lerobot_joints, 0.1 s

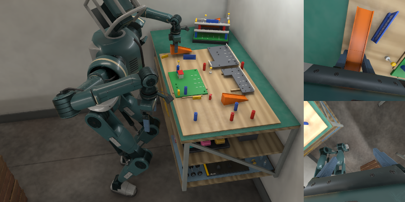R joints 26 109 -5 125 -64 98 -149, 287 -385 257, 0 0 -100, 0 -100 0, 110. L joints 93 111 -103 121 -96 83 -149, 251 492 60, -1 0 -100, 36 -93 0, 39. Torso joints 345. Base. Camera 506 -1180 1071, -19 73 -66, 97 22 -4
{"right_j1.pos": 26.3, "right_j2.pos": 108.5, "right_j3.pos": -5.3, "right_j4.pos": 124.6, "right_j5.pos": -63.6, "right_j6.pos": 97.8, "right_j7.pos": -148.7, "right_grip.pos": 100, "left_j1.pos": 93.5, "left_j2.pos": 111.1, "left_j3.pos": -102.8, "left_j4.pos": 120.8, "left_j5.pos": -95.8, "left_j6.pos": 82.8, "left_j7.pos": -148.6, "left_grip.pos": 36, "t1.pos": 345.0, "forward.pos": 0.0, "left.pos": 0.0, "turn_left.pos": 0.0}

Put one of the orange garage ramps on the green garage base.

{"right_j1.pos": 26.2, "right_j2.pos": 108.5, "right_j3.pos": -5.3, "right_j4.pos": 124.6, "right_j5.pos": -63.6, "right_j6.pos": 97.8, "right_j7.pos": -148.7, "right_grip.pos": 100, "left_j1.pos": 95.1, "left_j2.pos": 107.6, "left_j3.pos": -98.1, "left_j4.pos": 125.1, "left_j5.pos": -92.8, "left_j6.pos": 88.5, "left_j7.pos": -132.6, "left_grip.pos": 27, "t1.pos": 344.9, "forward.pos": 0.1, "left.pos": 0.0, "turn_left.pos": 0.0}
